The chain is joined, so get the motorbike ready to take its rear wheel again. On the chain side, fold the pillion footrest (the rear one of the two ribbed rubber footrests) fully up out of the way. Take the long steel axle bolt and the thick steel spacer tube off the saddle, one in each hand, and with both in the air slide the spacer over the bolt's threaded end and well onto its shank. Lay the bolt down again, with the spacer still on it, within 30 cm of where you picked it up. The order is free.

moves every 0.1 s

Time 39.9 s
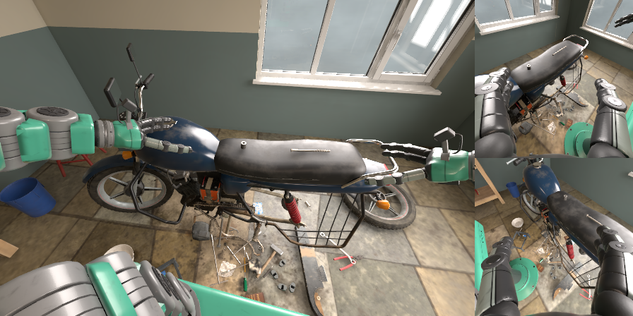C544 R592588338438555556567499574126t500425646i512574647m488574647e611521247 L456580357575541552558497418126t500575645i512426647m488426647e403530261

hold
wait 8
R500501502 L501501502t500499500i500501500m500501500
R498507512499498496500t500506500i500494500m500494500 L506509510499498501500t500494500i500506500m500506500
R496515525497497492500t500512500i500489500m500489500 L513518520498495501500t500488500i500512500m500512500
R494523538496495488500t500511500i500489500m500489500 L520527531497492502500t500489500i500511500m500511500
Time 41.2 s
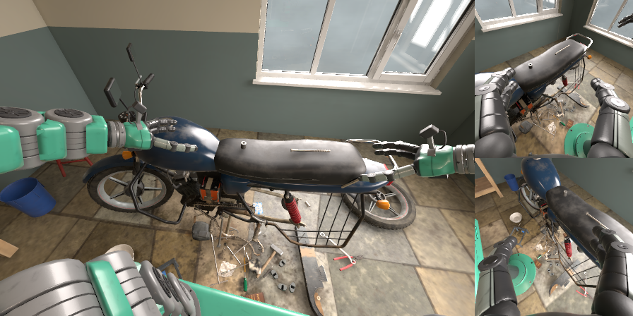C544 R591593344441561553564496577114t500434646i512565647m488565647e611520254 L459585363573543554561496421113t500566646i512435647m488435647e403531265

R493528546496494486500t500509499i500490499m500490499 L524533539497490503500t500491500i500511500m500511500
R492531550495493484500t500507500i500489500m500489500 L527537542496490504500t500493500i500511500m500511500
R492529550496494484500t500506500i500489500m500489500 L526536540496489503500t500494500i500511500m500511500
R493524540497496487500t500506500i500488500m500488500 L520529533498491503500t500494500i500511500m500511500
R495518529498497490500t500506500i500489498m500489498 L515521524499493502500t500494500i500511500m500511500e510503530
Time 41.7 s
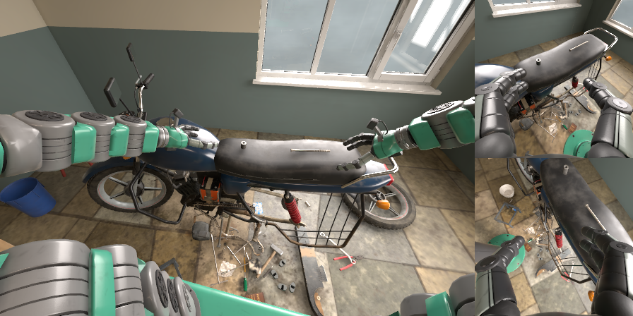C544 R587607366452577541553488584086t500445646i512548647m488548647e604520285 L471601382562549561572495431086t500555646i512452647m488452647e404536288

R496513523499498491500t500507500i500489493m500489493 L512516519499494502500t500493500i500511500m500511500e517495526
R496513522499498492500t500508500i500488487m500488487 L512517518498494502500t500492500i500505500m500505500e518495526
R496517527498497491500t500509497i500488486m500488486 L514520523498493502500t500491500i500504500m500504500e512505532
R495524538496495488500t500509494i500489491m500489491 L521528531497492503500t500491500
R492529547496494485500t500509490i500491496m500491496 L525536538496490504500t500500499i500503500m500503500
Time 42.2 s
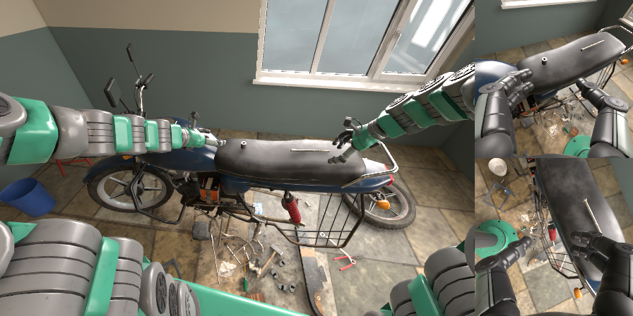C544 R585616382464587533544485588054t500458642i512529631m488529631e595522304 L479613396553554565579495439066t500543646i512460647m488460647e410538305

R491531551496494484500t500510487i500497499m500497499 L527539541496489504500t500491499i500511499m500511499
R491531551496494483500t500511490i500496500m500496500 L527539542496489503500t500497500i500501500m500501500e512546556
R492531551496494483500t500509494 L526538543496488504500t500490499i500505499m500505499e529531556
R491531551497493484500t500507498i500498500m500498500 L526537543497488504500t500501500i500495500m500495500e543517554
R491533551496493484500t500501502i500499499m500499499 L527537543497488504500e552512552
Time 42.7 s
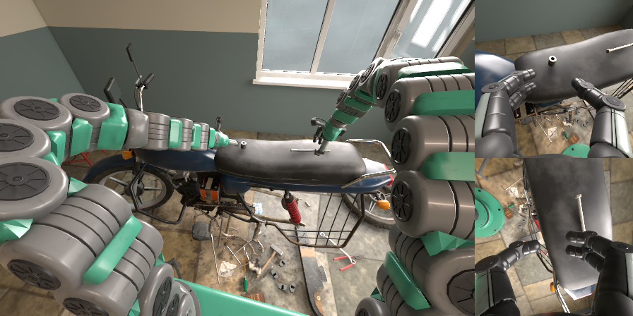C544 R581632407486597522528483594035t500472630i512524631m488524631e578535335 L492632417538562569589496454056t500538645i512464646m488464646e420555334

R491530549497493484500t500501501i500495498m500495498 L527534542498489503500e552515547
R492528545497494485500t500502500i500500499m500500499 L525532538498490503500
R493526542498495487500i500501501m500501501 L521530535498490503500
R494523535499496489500t500502499i500502501m500502501 L519527529498491503500
R495518529499496492500 L515520524499493502500
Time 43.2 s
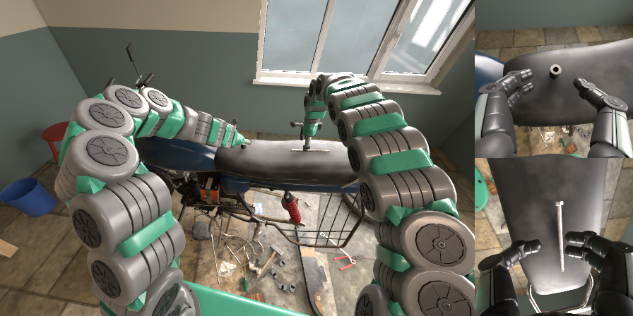C544 R578646428508599514515485598032t500474630i512524631m488524631e569557357 L503647435525567570595498469062t500540645i512461646m488461646e446561354

R497510517500498495500 L510513513500496501500
R500504507501499498500 L503505506
hold
hold
hold
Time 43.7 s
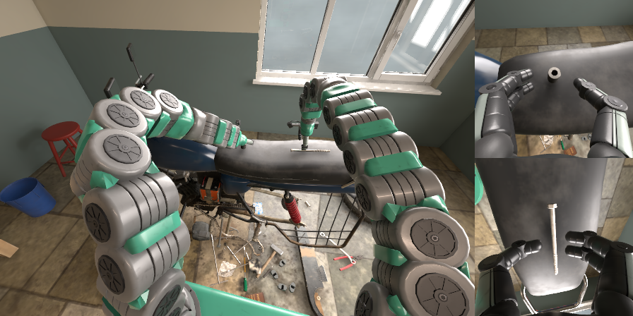C544 R578648431510598514513484598032t500475630i512524631m488524631e569562360 L504650438523567571596498471062t500540645i512461646m488461646e451563357

L500500500
R500502501t500505500i500495500m500495500 L501503501500500501500t500495500i500505500m500505500
R502508501 L502508504501500502500
R504514502500500499500t500505500i500495500m500495500 L502514507502500503500t500495500i500505500m500505500
R505519503500500498500t500503500i500496500m500496500 L504520509503500504500t500495500i500505500m500505500e513516509
R505520503t500502500 L505522510502500504500t500495499e517515511
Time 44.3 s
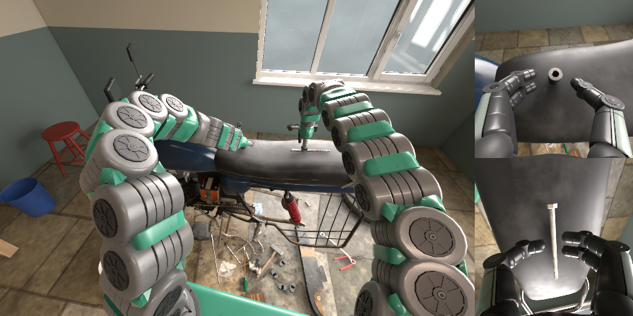C544 R579653432512598514512484598021t500480630i512518631m488518631e569566361 L505655440520566572596503471051t500534645i512467647m488467647e454568360

R505519503500500499500t500499500i500499500m500499500 L505520510t500499500i500501500m500501500e515514510
R503516502t500503497i500496498m500496498 L504514510501500501500t500495500i500505500m500505500e510512508
R502512501t500500499i500499500m500499500 L502509508
R502508500t500504498i500497499m500497499 L501506506i500505500m500505500
R501504501t500500501i500501501m500501501 Lt500496500i500505500m500505500
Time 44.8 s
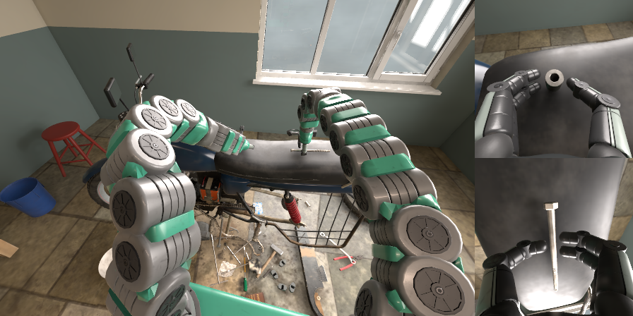C544 R581660433513598514512484598016t500482628i512515630m488515630e570571363 L507662445519566573595505471039t500528645i512472647m488472647e459573364

Lt500496500i500505500m500505500
Ri500502501m500502501 Lt500496500i500505500m500505500
Lt500496500i500505500m500505500
Lt500496500i500505500m500505500
R500502500 Lt500496500i500505500m500505500
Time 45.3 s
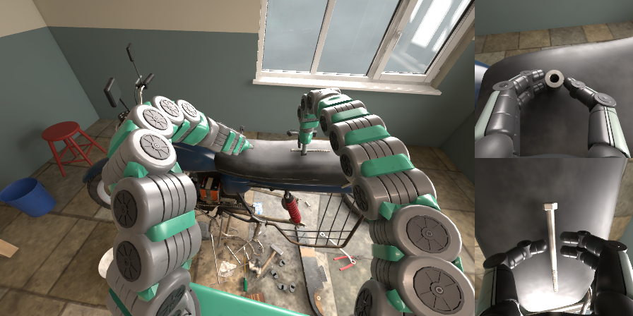C544 R581660433513598514512484598017t500482629i512516631m488516631e570571363 L507662445519565573595505471026t500522645i512480647m488480647e459573364

R500503500 Lt500501500i500505500m500505500
R501505500 Lt500501500i500505500m500502500
R501505501 Lt500492498i500505498m500505498
R501506501 Lt500483494i500509496m500510496
R500500500t500500501 Lt500477490i500514494m500515494
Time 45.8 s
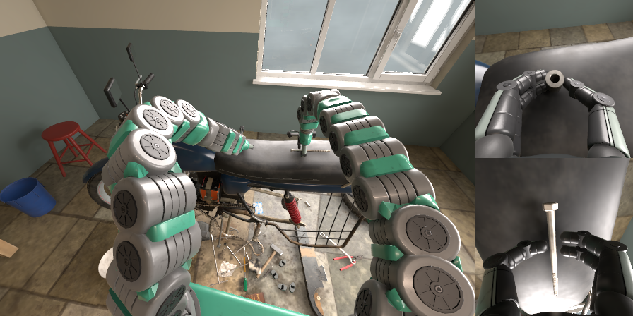C544 R581662433513598514512484598017t500483628i512516631m488516631e571572364 L507662445519565573595505471021t500521645i512483646m488483646e459573364

Lt500479491
Rt500499503 Li500515494m500516494
Rt500500501
hold
Rt500499501
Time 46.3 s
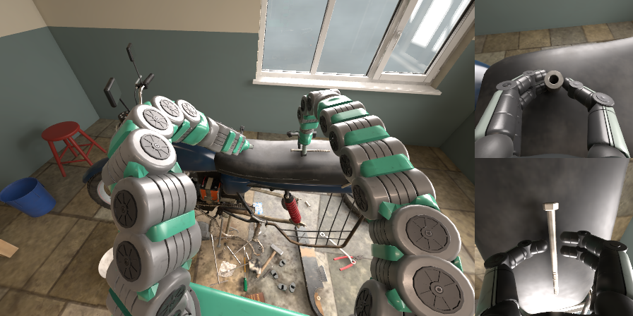C544 R581662433513598514512484598017t500483629i512516631m488516631e570572364 L507662445519566573595505471019t500519644i512483646m488483646e459573364

Rt500503501i500497500m500497500
Rt500504500i500495500m500495500 Lt500486495i500510496m500511496
Rt500504500i500495500m500495500
Rt500503500i500495500m500495500
Rt500503500i500495500m500495500
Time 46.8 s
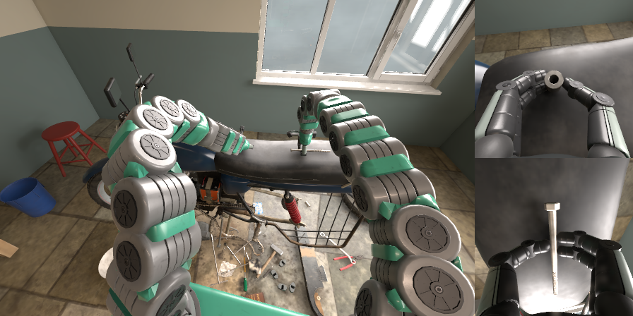C544 R581662433513598514512484598007t500487629i512511631m488511631e570572364 L507662445519566573595505471020t500520645i512483646m488483646e459573364

Rt500498500i500499500m500495500
R500501501t500502498i500497498m500497498
R500502501t500509494i500492495m500493495
R500502500t500515490i500488492m500490492
R500503500t500515491m500489493
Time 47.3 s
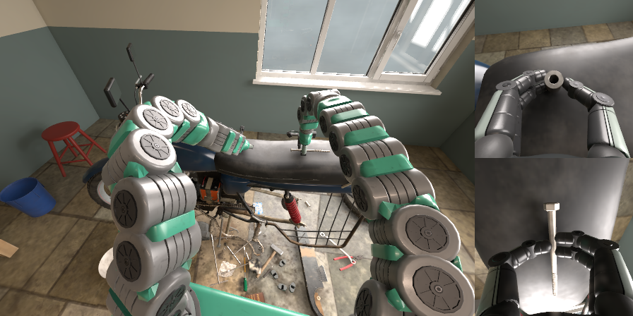C544 R581662433513598514512484598003t500489627i512509629m488508629e571572364 L507662445519566573595505471020t500520645i512483646m488483646e459573364

Ri500488493m500488493
R500503500
hold
hold
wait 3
Le504495502
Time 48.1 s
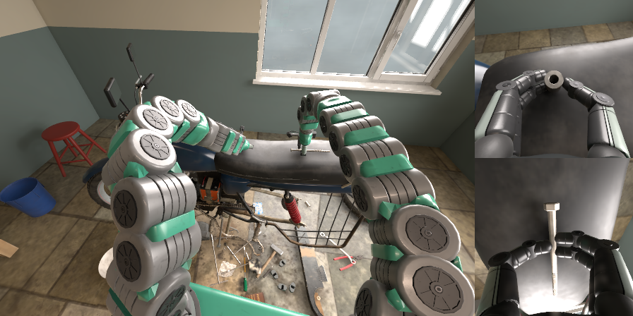C544 R581662433513598514512484598003t500489627i512509629m488508629e570572364 L507662445519566573595505471020t500520645i512483646m488483646e459573364

Le508491503
Le511490504
Le511490503
Le512491503
Le512491502
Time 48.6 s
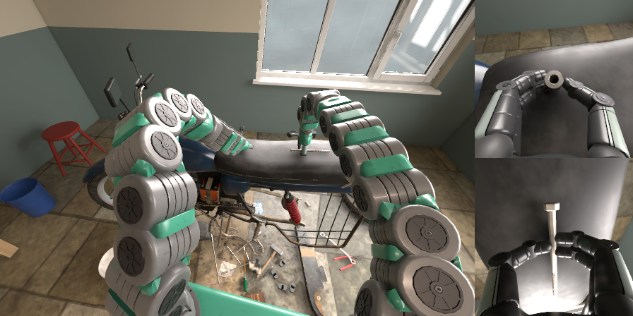C544 R581662433513598514512484598003t500489627i512509629m488508629e570572364 L507662445519565573595505471020t500520645i512483646m488483646e464569365

Le512492501
Le512492501
Le512493501
Le513494500
R500498499500499500500 L500497499t500485495i500511496m500512496
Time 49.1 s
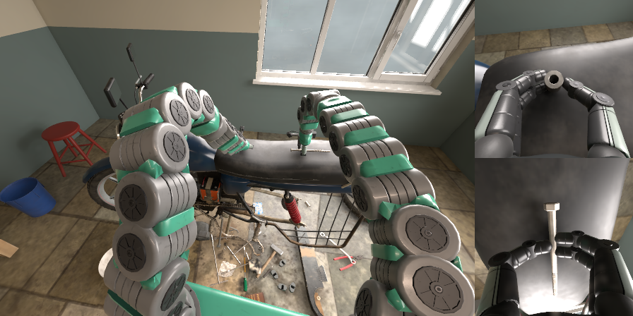C544 R581662433513598514512484598003t500489627i512509629m488508629e570572364 L507662445519565573595505471020t500520645i512483646m488483646e470565366

R499486497500497500500 L499490497t500486495e506488494
R499476496500491499500 L499481495499500499500e506481490
R500475494500481497500 L502473494498499498500e509473486
R502481493499472495500 L507470495494498495500t500484494i500512496m500513495e513470486
R503485493499468494500 L512474499490496492500t500482493i500514495m500515494
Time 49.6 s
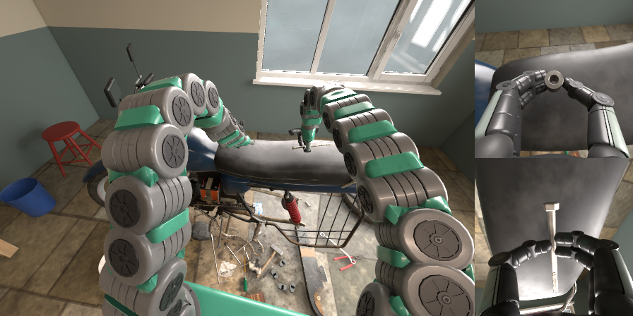C544 R581653431512598517487484598002t500489628i512509629m488508630e569564359 L508652443520567571596501472019t500520645i512483646m488483646e474554360

R504490493499468495500 L518477503487495489500t500480492i500515494m500517494
R504491493500468495500 L521478504486495487500
R505490494500468495500 L522478505485496487500
R504490494500467494500 L521480504485496487500m500517493
R504491493499467494500 L522479505485495486500
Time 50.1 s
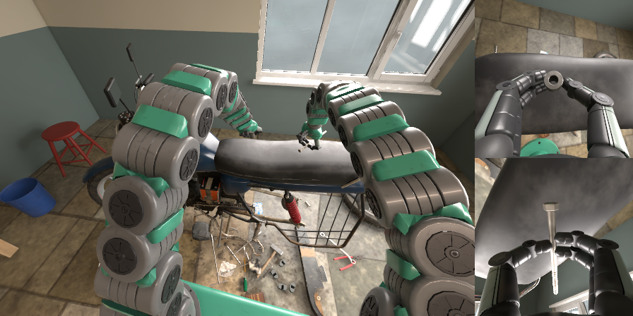C544 R583649428510597524435488575002t500489628i512509629m488508630e568558353 L518641444529578555596476484019t500519645i512483646m488482647e486546359

R504490493499468493500 L521480504485495486500
R504490494500468493500 L521480504485496486500
R504491494500468493500 L521479505486496486500
R504491494500468493500 L520480505486495486500
R504490494501468492500 L520479506486495486500
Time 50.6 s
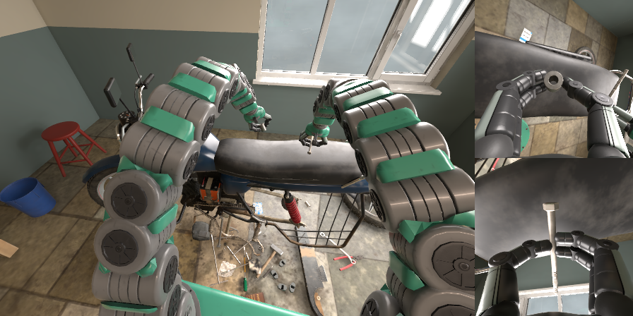C544 R585644424507596528404499527003t500489628i512509629m488508630e568552348 L530631445543582538588453502019t500519645i512483646m488482646e486545364

R504490493501468491500 L519480506485495486500
R505491493501468491500 L519480506485495486500
R504491494502468491500 L520480506486495486500
R504490494502468491500 L520484503486495486500
R504491493502468491500 L521489500486495486500
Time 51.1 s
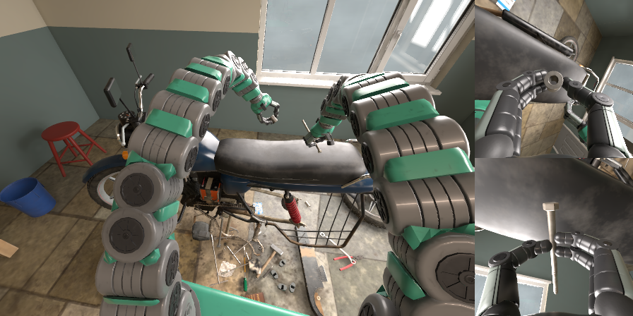C544 R587639421503594534405514471003t500489628i512508629m488508630e569545343 L541622446559578521575438524019t500519645i512483646m488482646e481548374

R505490494502469491500 L521495496486495486500
R504490495502470491500t500514490i500489494e506491491 L522499491486495487500
R504492494501473492500 L520504489487495488500
R504494495501478493500 L517506490490496490500
R503496496501484495500 L512505493493497493500
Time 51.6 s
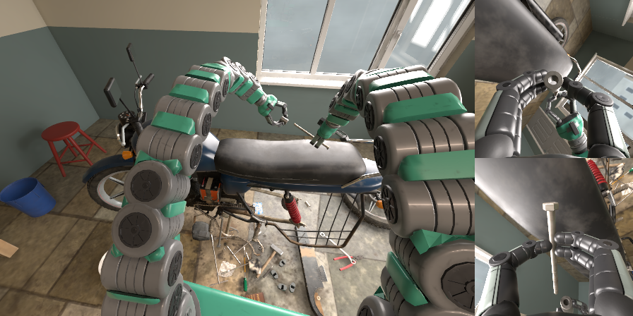C544 R589635418499593538434528431003t500489628i512508629m488508630e572541339 L552621442573568511557431545019t500519645i512483646m488482646e480553379

R501497498501489497500 L509503495495499496500
R500499499 L504502497497500498500
L501501499
R500500500500500500500
hold
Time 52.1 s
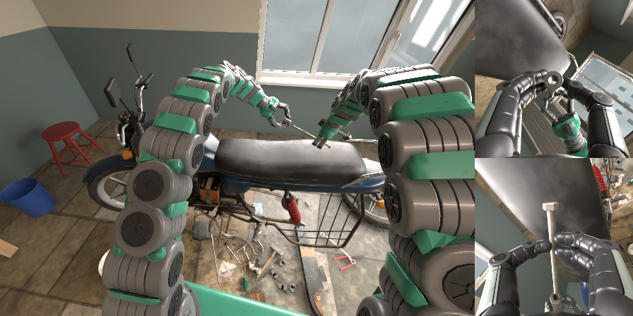C544 R589634418498592538442530425003t500489628i512508629m488508630e574540338 L555622440575565508554431548019t500519645i512483646m488482646e480555379

L500501500499500499500
L502503499498501497500
L504505499497502496500
L505505499497503496500
L504504499497503496500
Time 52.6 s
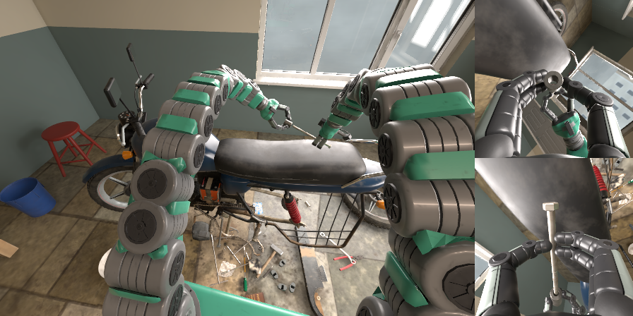C544 R589634418498592539442530425003t500489628i512508629m488508630e574540338 L556624440579562503552431550019t500519645i512483646m488482646e479559382

hold
hold
hold
hold
Ri500489495m500487492 L500499499501500501500
L501497499503499504500
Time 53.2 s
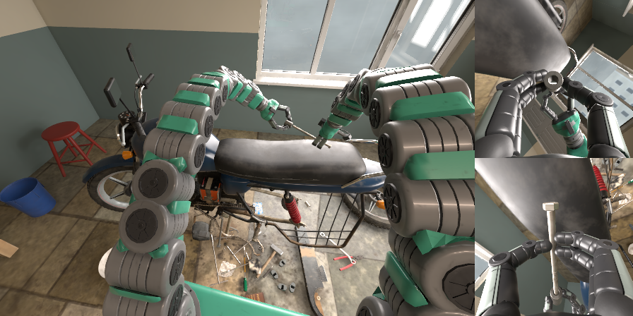C544 R589634418498592538442530425002t500489628i512508630m488508630e574540338 L557624439579561502552431549019t500519645i512483646m488482646e479560383

L502496498504499506500
L503497497503499505500
L503499497
L504501497
L504502498
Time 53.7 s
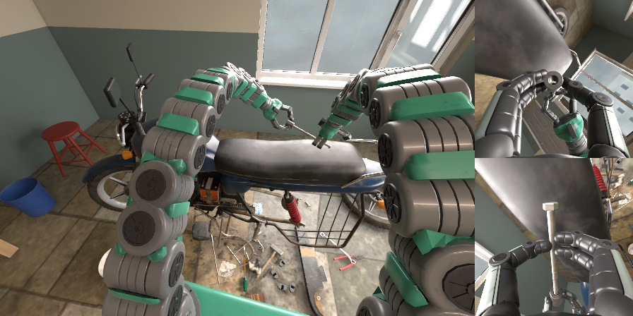C544 R589634418498592538442530425002t500489628i512508630m488508630e574540338 L558624438575565506556432548019t500519645i512483646m488482646e482556380

L503502498
L501501499
hold
hold
L506502496
L512503492
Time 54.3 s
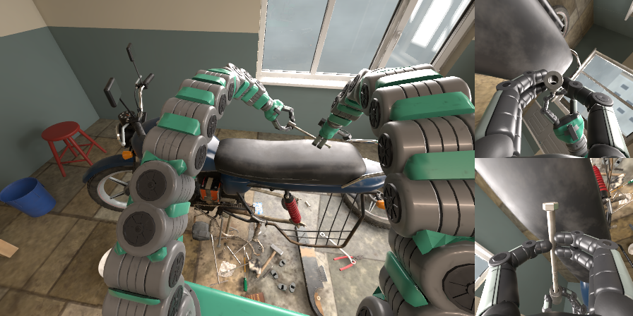C544 R589634418498592538442530425002t500489628i512508630m488508630e574540338 L560625437575565506556432548019t500519645i512483646m488482646e483556379

L518505488
L521506485
L524507484
L524507485
L524506485t500482492m500518492
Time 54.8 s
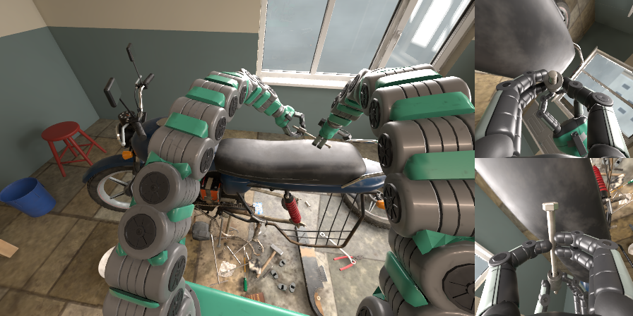C544 R589634418498592538442530425002t500489628i512508630m488508630e574540338 L571628430575565505555432548019t500519645i512483646m488483646e492556375

L522506485
L518505487
L511504492t500486495i500511496m500514495
L506502496t500495499i500504499m500505499
Lt500501500i500499500m500499500
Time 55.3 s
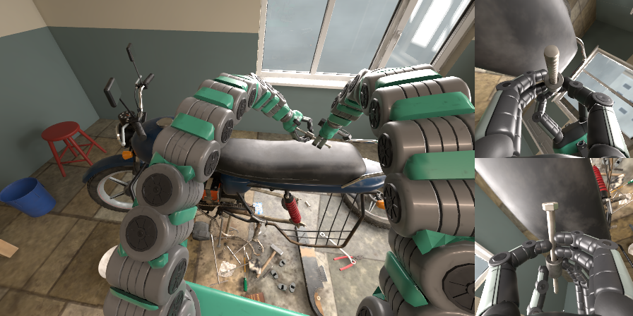C544 R589634418498592538442530425002t500489628i512508630m488508630e574540338 L578630425575565505556432548020t500520645i512483646m488482647e498556372

Lt500501500i500499500m500499500
Lt500501500i500498500m500498500
Lt500502500i500498500m500498500
Lt500506500i500493500m500493500
Lt500509500i500491500m500491500
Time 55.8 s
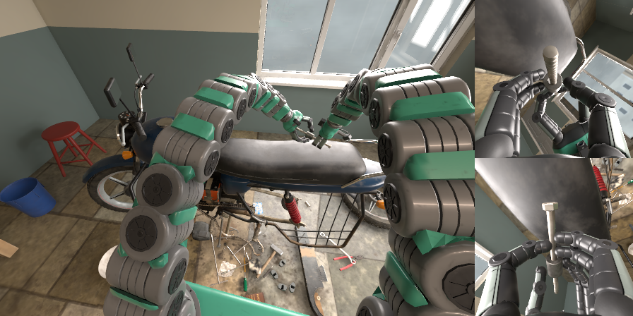C544 R589634418498592538442530425002t500489628i512508630m488508630e574540338 L578630425575565505556432548031t500525645i512477647m488477647e498556372

Lt500506500
Lt500503500
Lt500501500i500498500
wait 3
L488490499
L475481497501501500500
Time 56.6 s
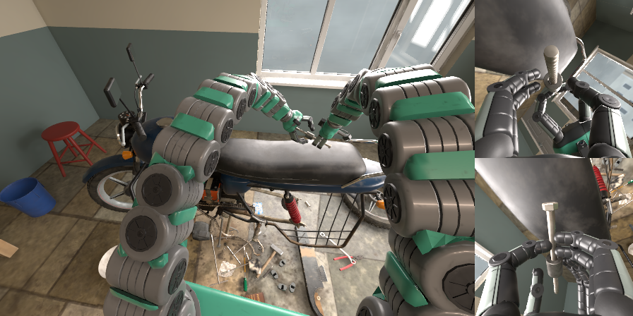C544 R589634418498592538442530425002t500489628i512508630m488508630e574540338 L577629425575566505556432548041t500530645i512471647m488471647e497555371

L464482486504503504500
R500500500500499500500 L461494472508506509500
R497505503498497498500 L464512459511508513500
R492511506495494495500 L469524453514510515500t500503500i500497500m500498500
R487518511492491492500 L473532449514511517500t500508500i500491500m500492500e514484455
